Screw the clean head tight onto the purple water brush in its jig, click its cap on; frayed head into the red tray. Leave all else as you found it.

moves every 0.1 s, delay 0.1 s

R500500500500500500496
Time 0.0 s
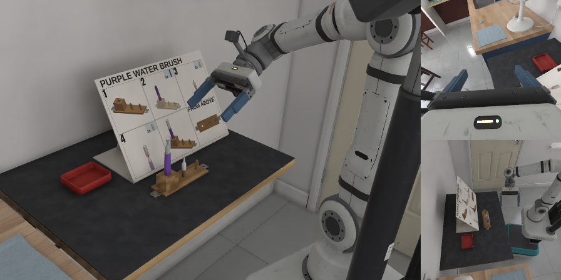C529 R501603472438553442438513577110e580540429

R499502502501502498500
R496506505502505496488
R493510509503508493500
R491514513504511490490
R490517516505514489500
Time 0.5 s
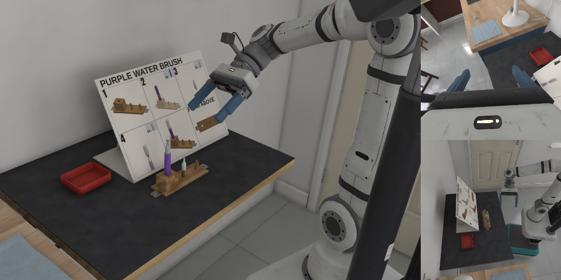C529 R499606474438558448445515582093e580540429

R489518516505516489491
R489517516505517490500
R489517517505517490492
R490517517506517491500
R489517517506518492491
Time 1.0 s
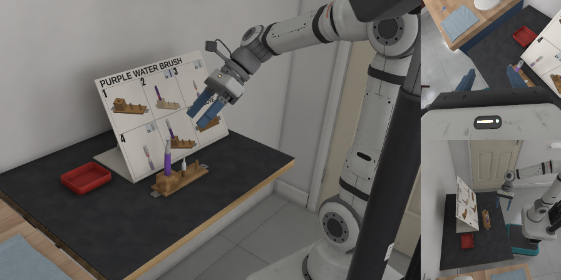C529 R494615483439573470473516595073e580540428

R489516517506518494500
R489516517505518495492
R490517517505519495500
R490517517506519496492
R490515516506519497500
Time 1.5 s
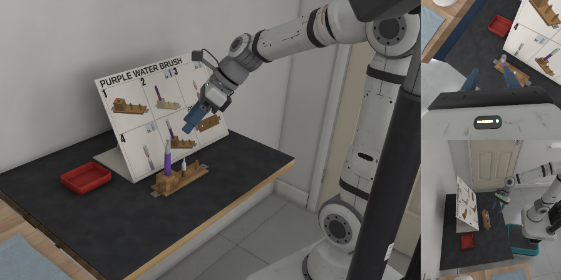C529 R488623491442581496506509599051e580540429

R490514516506518498497
R492512513505515499500
R494508510504511500500
R496504506503507501500
R498502503502504501500
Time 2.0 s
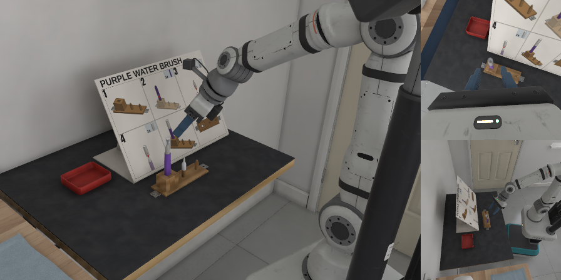C529 R484629498446582517531501595045e578540431

R499502502
hold
hold
hold
R500501500500500500495
R495508500
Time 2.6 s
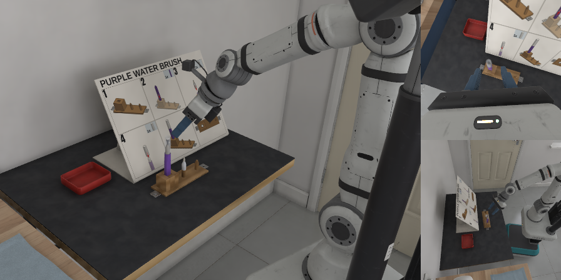C529 R484630499446582519533500594045e577540431

R489517501499501500490
R483525503
R481528503
R484524503
R489517502
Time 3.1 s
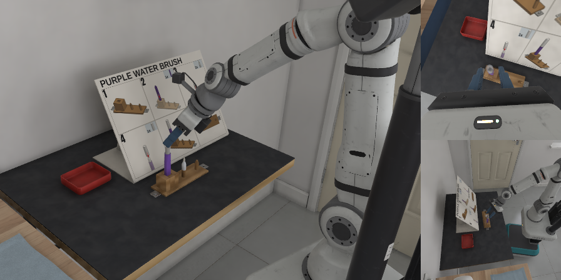C529 R477640500446582519534501594035e570541437

R493509502
R496505501
R498502501
hold
hold
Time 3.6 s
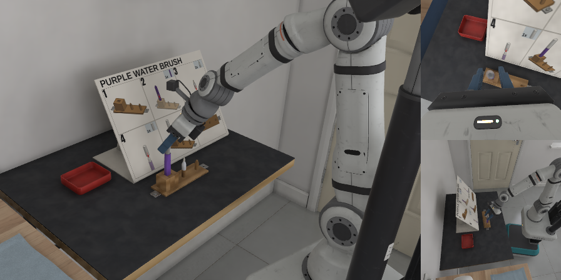C529 R474644501446582519534501594035e565542441

R500500500500500500493
hold
R500500500500500500493
R500500500500500500493
hold
R500500500500500500493
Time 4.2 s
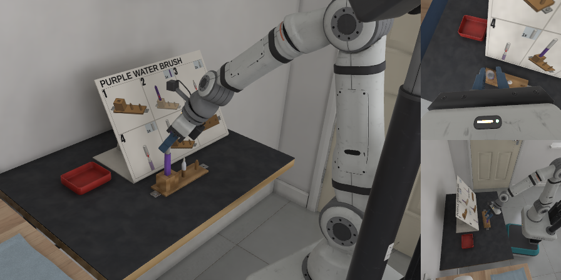C529 R474644501446582519534501594021e565542441

hold
R500500500500500500493
hold
hold
R501499500500500500504
R500499499500495500500
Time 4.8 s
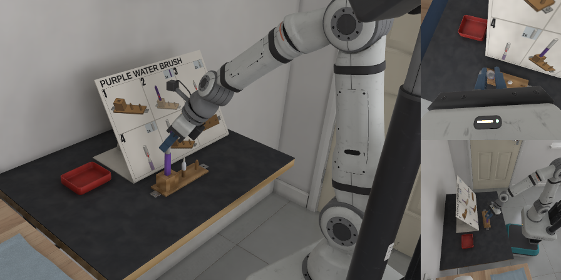C529 R474644501446582519534501594016e565542441

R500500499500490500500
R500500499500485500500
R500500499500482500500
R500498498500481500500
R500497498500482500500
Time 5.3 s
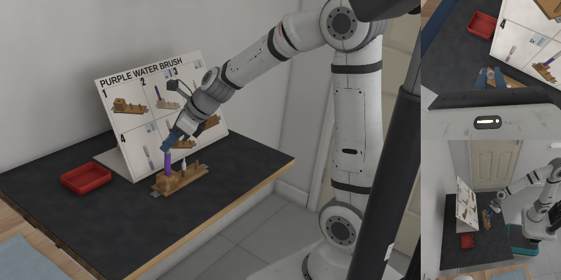C529 R474644500443582507513501599016e564543443

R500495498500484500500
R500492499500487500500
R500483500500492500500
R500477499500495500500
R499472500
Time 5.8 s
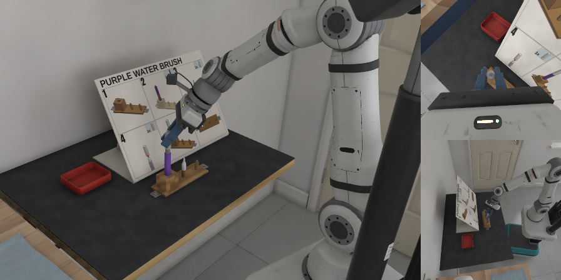C529 R474639500442582494491501600016e563543446

R500474500
R499483500
hold
hold
R500500500
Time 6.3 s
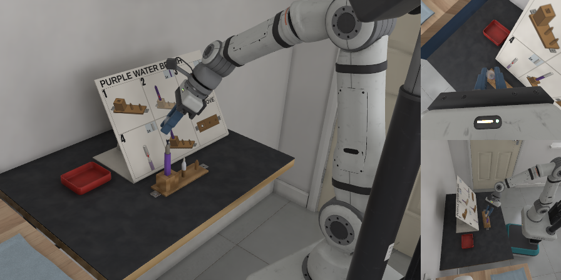C529 R474631500443582494490501599016e566542443

hold
hold
R510500496500503500500
R522500491500507500500
R534505486500510500500
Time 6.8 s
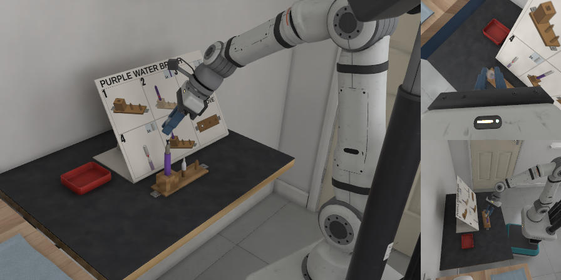C529 R476631499442582495492501600016e567542442

R537515484500511500500
R527533489500508499500
R513547494
R503557499
R501557500
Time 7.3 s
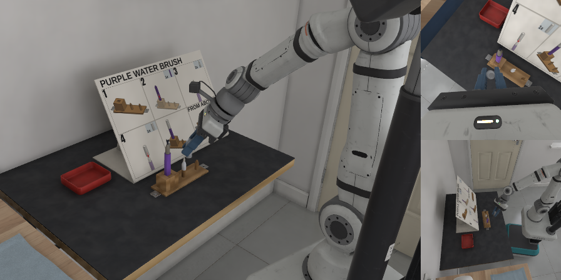C529 R488645493442582502505501600016e574541435

R502553499
R502548500
R501538500
R501527500
R501515499
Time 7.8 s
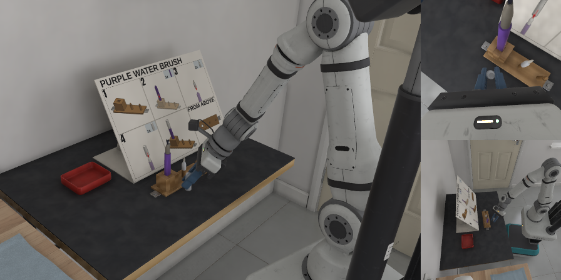C529 R488669493442581502505501600016e560545451

R500508500
R500503500500500499500
hold
hold
hold
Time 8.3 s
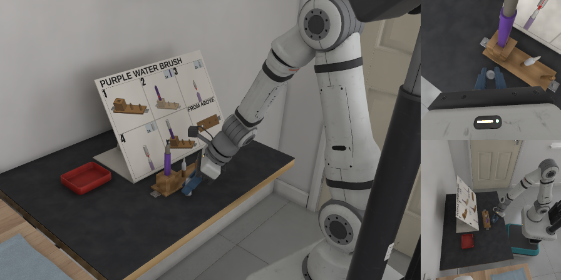C529 R488672493443582502505501600016e557546454

R500500500500500500518
hold
hold
hold
hold
hold
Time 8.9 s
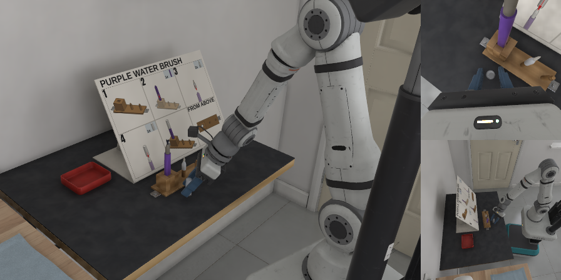C529 R488672493443582502505501600034e557546454

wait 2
R500489500499501499500
R500478500499502497500
R500467500498503494500
R500462500498504492497
R501458501497506490500
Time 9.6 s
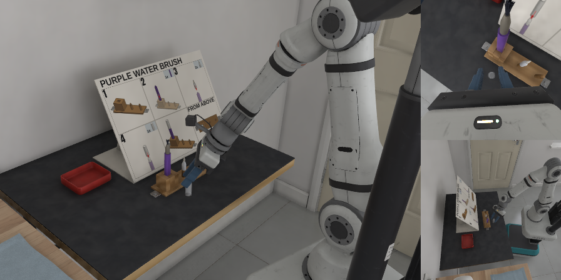C529 R489663493448585501507503600034e561544448

R502456500496507488500
R502456500496507485500
R501456502496508484500
R497460504497509483500
R489469507498509483500
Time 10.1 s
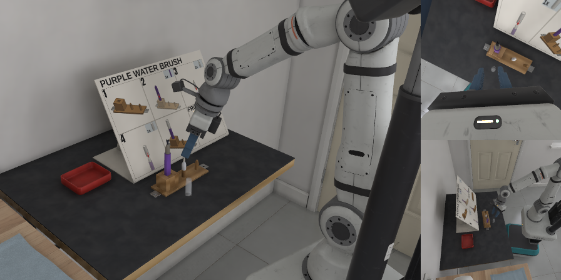C529 R490641493469595501521506598031e570541438

R478482511498508482497
R470493514498507482500
R470506514499507485500
R478522509500506490500
R489530504500505495500
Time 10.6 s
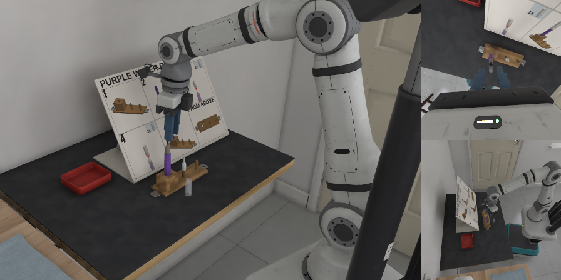C529 R479636499497600500535501594028e554545447

R496527501500504498500
R499518500
R500511500
R500506500
hold
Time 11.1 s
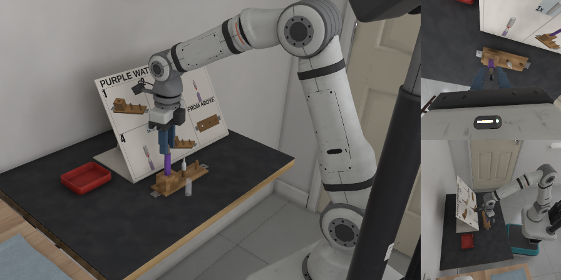C529 R477646500500600500539500592028e547549452

hold
hold
R501500500500500500472
hold
hold
R500499500
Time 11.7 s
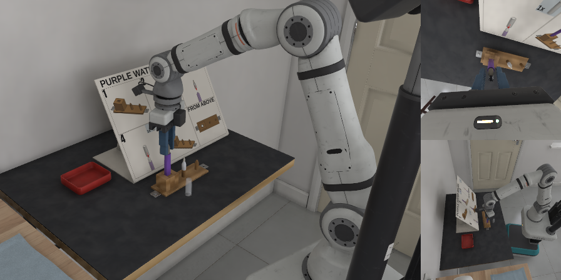C529 R477647500500600500539500592020e547549452

hold
hold
R500500500500497500500
R500500500500479500500
R500500500500457500500
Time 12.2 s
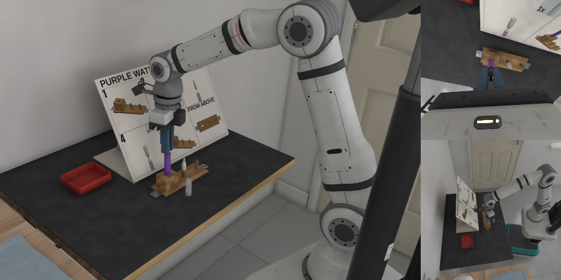C529 R477647500500600500536500593011e547549452

R500500500500444500500
R500500500500440501500
R500500500500440501500
R500499500500440500500
R500499500500440500500
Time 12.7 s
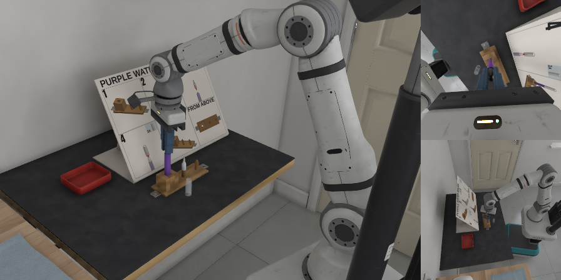C529 R477647500500600499443500583011e547549452

R499499500500439501500
R500500501500439501500
R500500501500440501500
R499500500500440501500
R499500500501440501500
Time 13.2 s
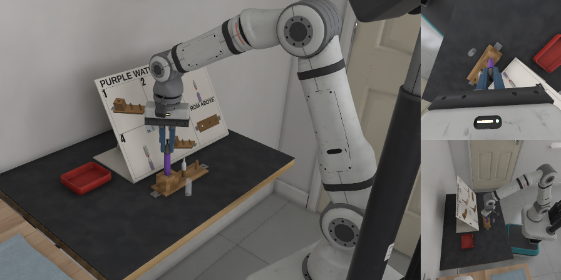C529 R477647500500600499400500492011e547549452

R499500500501440501500
R500500500500440501500
R499499500500440501500
R499499500500439501500
R499499500500439501500
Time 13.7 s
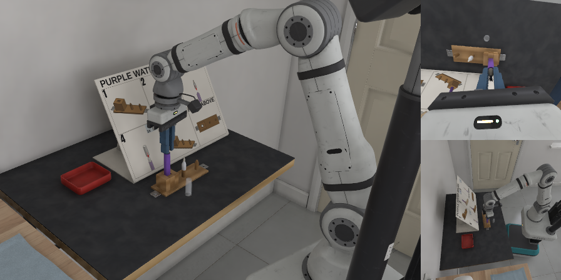C529 R477647500500600499456499410011e547549452

R500500500500440501500
R500500500500440501500
R499500500500440501500
R499500500500440501500
R500500499500440501500
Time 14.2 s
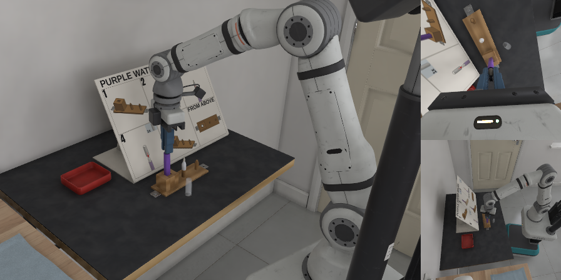C529 R477646500500600499556499417011e546549452

R500500499500440501500
R500499499500440501500
R499499500500439500500
R500499500500439500500
R500500500500440501500
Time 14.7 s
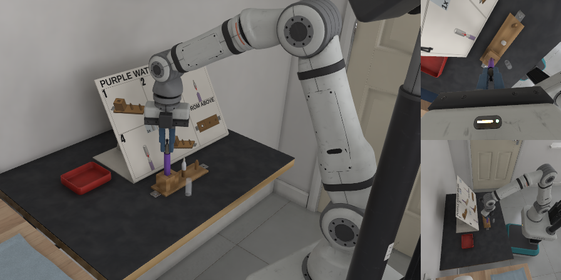C529 R477646500501600500600499507011e547549452

R500500500499443501515
R500500500499461500509
R499500500500482500500
hold
R501499499500503501500
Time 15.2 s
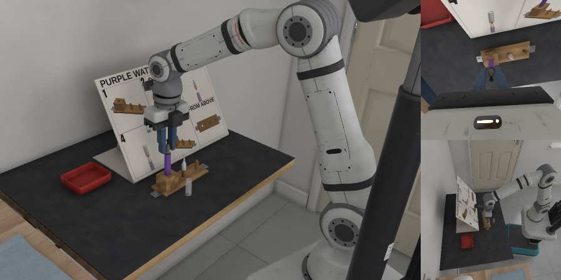C529 R477646500500600500574500567020e546549452

R501500500500522500500
R500500500500543500500
R500500500500556500500
R500499500500560500500
R500499500500560500500
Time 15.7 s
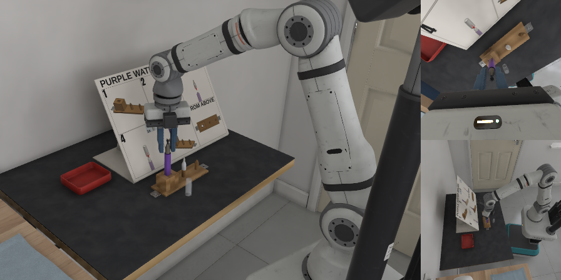C529 R477646500500600500599500515020e547549452

R500500500500560499500
R500500500499560499500
R500500500499561500500
R500500500500561500500
R500500500500560500500
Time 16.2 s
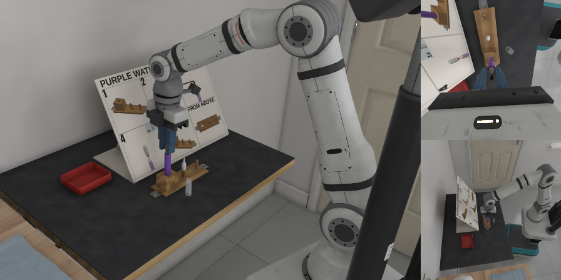C529 R477646500500600499562500422020e547549452

R500500500500560499500
R500500500500560499500
R500500499500560500500
R500499499500560500500
R501499500500560500500
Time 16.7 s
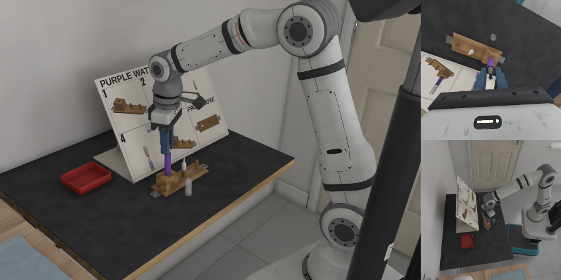C529 R477646500500600500464500407020e547549452

R500500500500560500500
R500500500500561500500
R500500500499561500500
R500500500499560500500
R500500500500560500500
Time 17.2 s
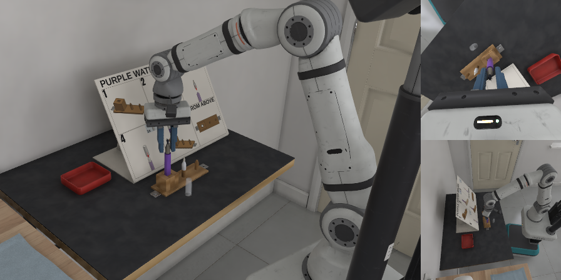C529 R477646500500600499401500485020e547549452

R500499500500560499500
R500500500500560500500
R500500500500560500500
R501500500500560500500
R500499500500560500500
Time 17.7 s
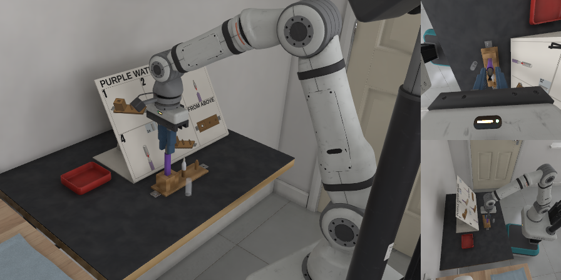C529 R477646500500600500437500578020e547549452

R500500500500560500500
R500500500500561500500
R500500500500558500500
R500500500500539500500
R500500500500517500500
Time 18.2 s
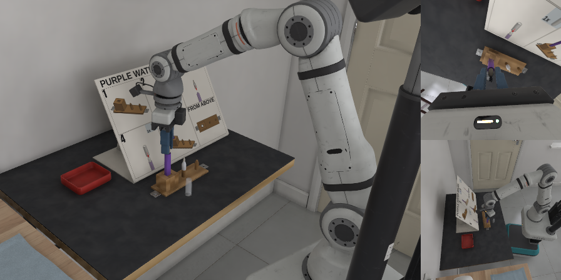C529 R477646500500600500533500595020e547549452

hold
hold
R500499500500500500480
hold
hold
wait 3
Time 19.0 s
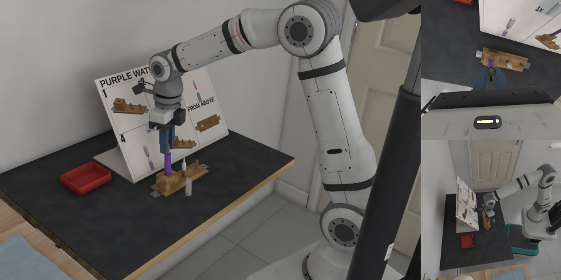C529 R477646500500600500539500592019e547549452

hold
hold
R500500500500497500500
R500500500500479500500
R500500500500457500500
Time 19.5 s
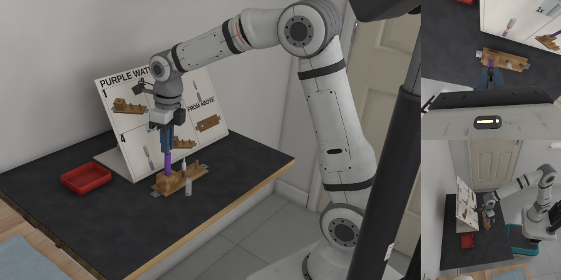C529 R477646500500600500536500593011e547549452

R500500500500443500500
R500500500500440500500
R500500500500440500500
R500500500500440500500
R500500500500440501500
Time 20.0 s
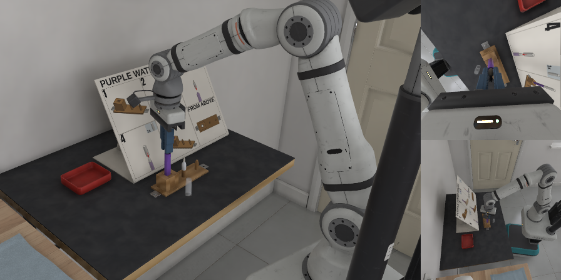C529 R477646500500600499443501582011e547549452

R500500501500440501500
R500500501501440501500
R500500501501440501500
R499500500501440501500
R499500501500439501500
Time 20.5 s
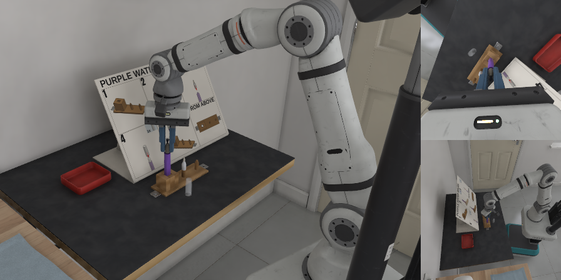C529 R477646500500600499400500493011e547549452

R499500500500439501500
R499500500500440501500
R499500500501440501500
R499500500501440501500
R499500500500440501500
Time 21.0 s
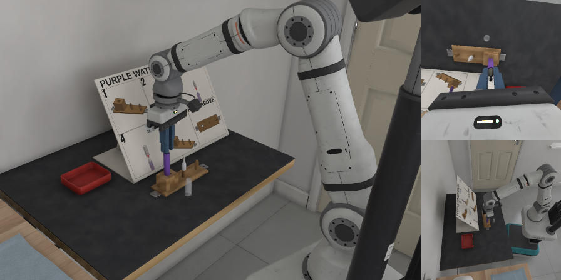C529 R477646500500600499457500410011e547549452

R499500500500440501500
R500500500500440501500
R500500500500439501500
R500500500500439501500
R499500500500440501500
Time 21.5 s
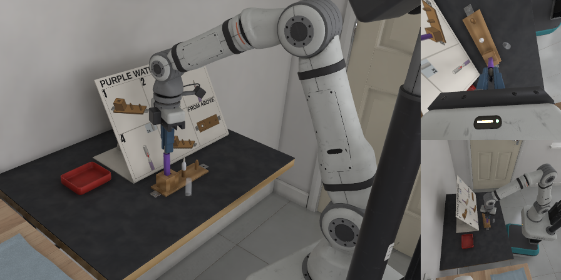C529 R477646500500600499556499417011e547549452

R499500500500440501500
R499500500500440501500
R500500500500440501500
R500500500500440501500
R500500500500440501500
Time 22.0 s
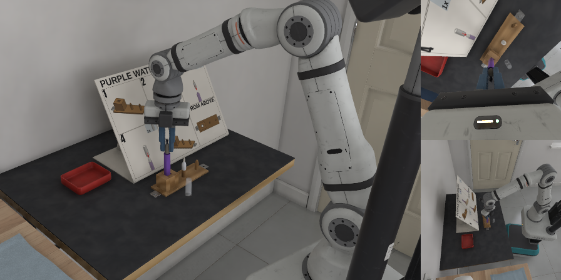C529 R477646500500600499600500506011e547549452

R499500500500442501514
R500500499500460501509
hold
R500500500500497500500
R500500500500503500500
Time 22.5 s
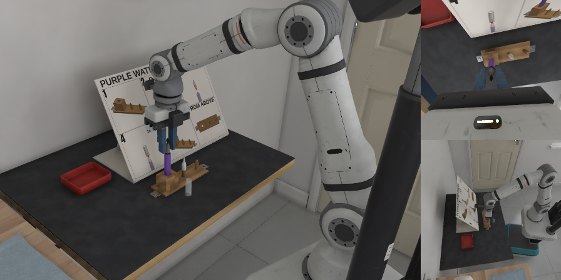C529 R477646500500600499574501567020e547549452

R500500500500521500500
R500499500500543500500
R500499500500557500500
R500500500500560499500
R501500500500560499500
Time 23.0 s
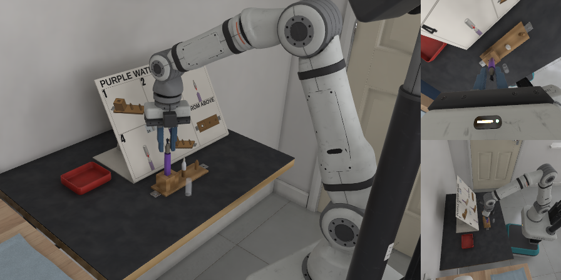C529 R477646500500600499599501514020e547549452

R500500500500560500500
R500500500500560500500
R500500500500560500500
R500500500500560499500
R500500500500560500500
